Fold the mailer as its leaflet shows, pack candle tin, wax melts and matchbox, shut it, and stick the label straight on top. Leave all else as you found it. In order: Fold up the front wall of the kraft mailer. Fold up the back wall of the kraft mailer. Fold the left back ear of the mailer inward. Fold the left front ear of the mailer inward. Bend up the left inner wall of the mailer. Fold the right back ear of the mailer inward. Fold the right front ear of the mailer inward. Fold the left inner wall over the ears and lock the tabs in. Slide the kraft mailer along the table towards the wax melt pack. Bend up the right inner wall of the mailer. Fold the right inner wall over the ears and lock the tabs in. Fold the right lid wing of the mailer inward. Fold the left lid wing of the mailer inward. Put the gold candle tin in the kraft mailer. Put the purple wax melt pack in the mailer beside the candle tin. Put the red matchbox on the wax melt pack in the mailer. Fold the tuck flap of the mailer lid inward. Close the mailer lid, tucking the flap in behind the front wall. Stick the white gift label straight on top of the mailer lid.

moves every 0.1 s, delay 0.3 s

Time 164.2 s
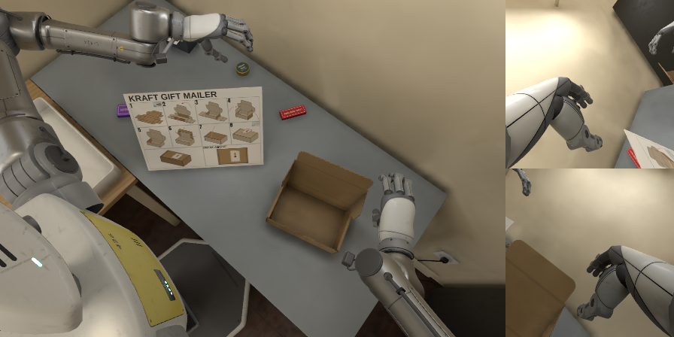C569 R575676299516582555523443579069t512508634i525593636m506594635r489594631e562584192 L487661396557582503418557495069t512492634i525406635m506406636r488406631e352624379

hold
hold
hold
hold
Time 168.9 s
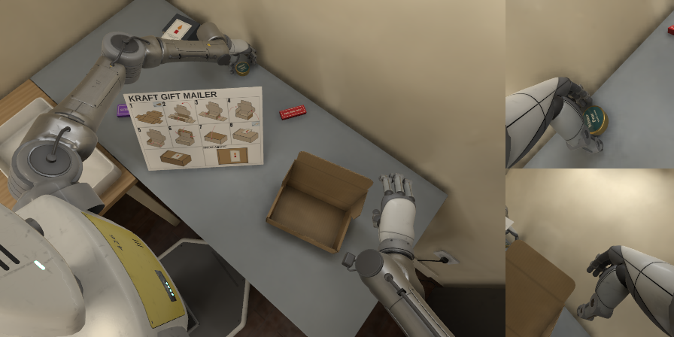C569 R575676299516582555523443579069t512508634i525593636m506594635r489594631e562584193 L487751458500600500417500445079t511497634i525402636m506402636r488401631e413658388

Lt501496500i500505500m500505500r500505500
Lr500505500
Lt501496500i500505500m500505500r500505500
Lt501496500i500505500m500505500r500505500
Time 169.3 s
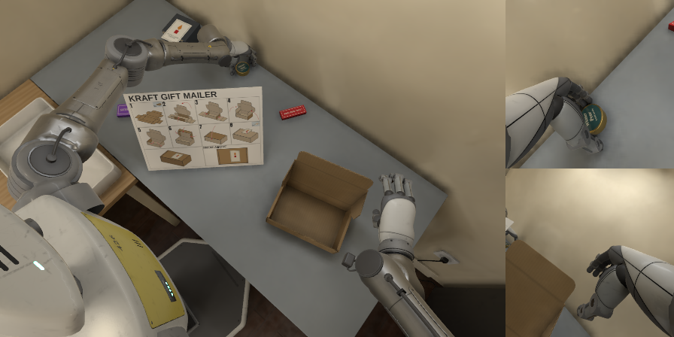C569 R575676299516582555523443579069t512508634i525593636m506594635r489594631e562584193 L487752458500600500417500445078t511496634i525402636m506402636r488401631e413659388

Lt501496500i500505500m500505500r500505500
Lt501496500i500505500m500505500r500505500
Lt501496500i500505500m500505500r500505500
Lt501496500i500505500m500505500r500505500
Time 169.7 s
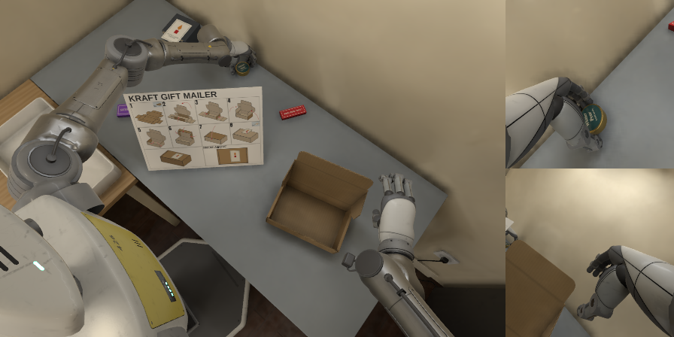C569 R575676299516582555523443579069t512508634i525593636m506594635r489594631e562584193 L487752458500600500417500445069t512492634i525407635m506407636r488407631e413659388

Lt501496500i500505500m500506500r500505500
Lt501496500i500505500m500506500r500505500
Lt500501500i500505500m500501500r500505500
Lt500495500i499502500m500501499r500505500
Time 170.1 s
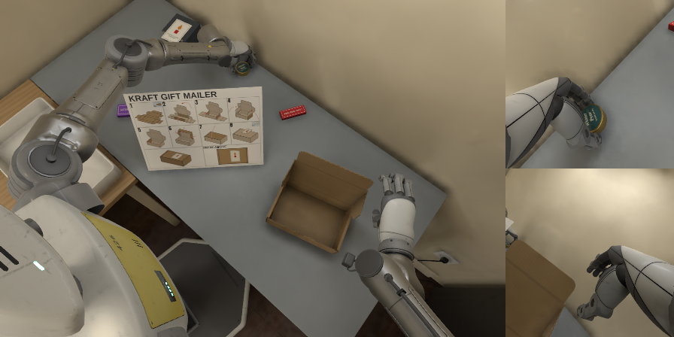C569 R575676299516582555523443579069t512508634i525593636m506594635r489594631e562584193 L487752458500600500417500445056t512487634i525415636m506415636r489414631e413659388

Lt501489499i499503499m500502499
Lt501484498i499505499m500503499
Lt501486498m500504499
Lt501486499i500509499m500506499r500502500
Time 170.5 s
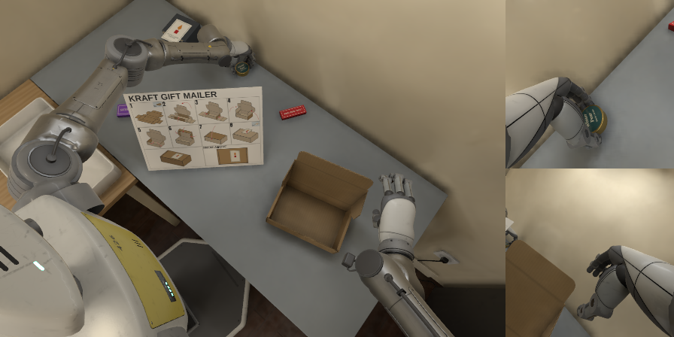C569 R575676299516582555523443579069t512508634i525593636m506594635r489594631e562584193 L487752458500600500417500445053t512487634i525418636m506417636r489420631e413659388

Lt500487499m500507499
Lt500487499r500501500
L499495498t500487498m500506499
L499481497t501486498i499508499
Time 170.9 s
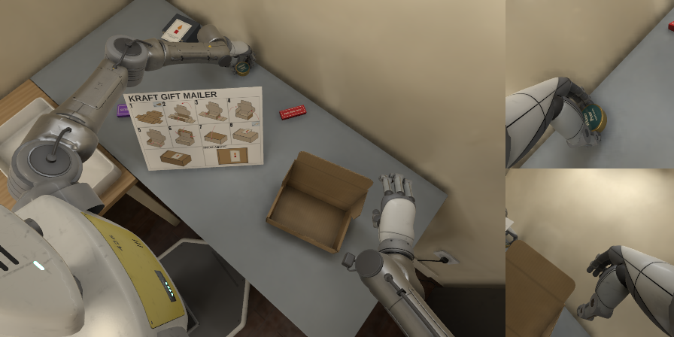C569 R575676299516582555523443579069t512508634i525593636m506594635r489594631e562584193 L487752458500600500417500445051t513484634i525417635m506417635r489423631e413659388

L500465495t501486498
L500452485t501486498
L502446473t501486499
L503444462t501486499
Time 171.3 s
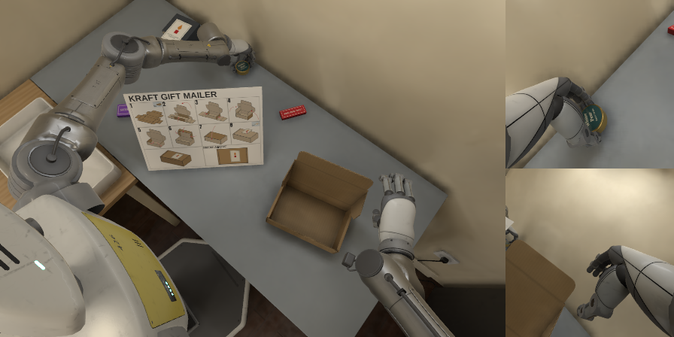C569 R575676299516582555523443579069t512508634i525593636m506594635r489594631e562584193 L487748458500600500417500445051t513484634i525418635m506418636r489424631e412657388

L505443456t500486499
L505443453t501486498
L505443453t501486498e481467501
L506443453t501486498
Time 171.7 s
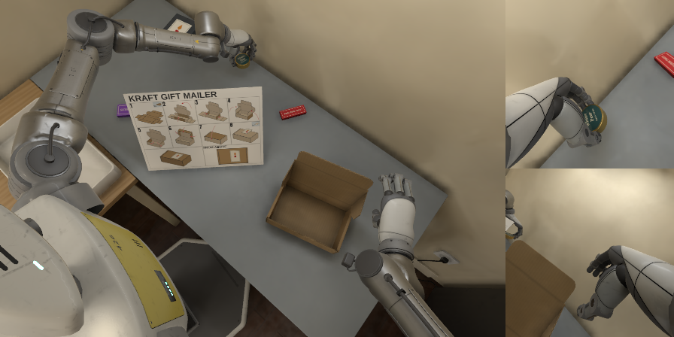C569 R575676299516582555523443579069t512508634i525593636m506594635r489594631e562584193 L489727447500600501417500445051t513485634i525418636m506418636r489424631e398643392

L505444453t500486498
L505444454t500486498
L505443454t500486498
L506445452t500486498
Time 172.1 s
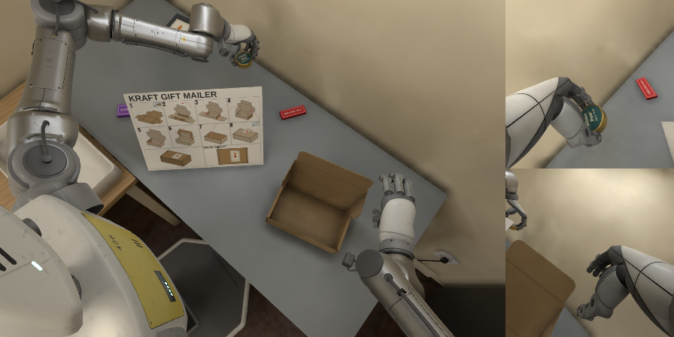C569 R575676299516582555523443579069t512508634i525593636m506594635r489594631e562584193 L491704428500600501417501445051t513484634i525418636m506418636r489424631e387630392

L508448449t500486498
L511457444t500486498e511484501
L515466438t500486498e522487502
L519480434t500486498
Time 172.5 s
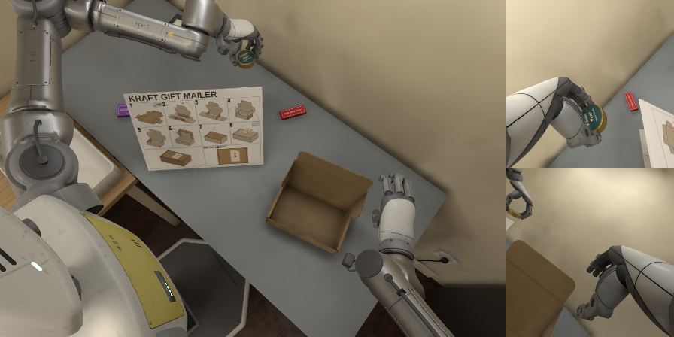C569 R575676299516582555523443579069t512508634i525593636m506594635r489594631e562584193 L494682410501600501417501445051t513484634i525418636m506418636r489424631e383620391

L521492432t500486498
L523500431t500486499
L523504431t500486499
L523505431t500486498e562512498
